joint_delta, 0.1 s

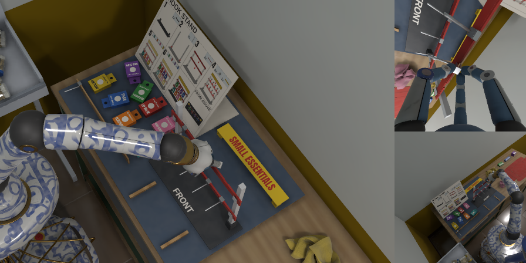R joints 37 26 5 82 21 46 -46, 606 -279 309, 53 0 -85, 85 2 53, 10, tips 0 -20 147, 8 5 146, -8 6 146. Torso joints 585. Base. Camera 158 -778 1674, 30 38 -87, 84 -54 5

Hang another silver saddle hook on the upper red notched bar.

R511495509513515483483504t500498500i503501500m497501500 B500500500
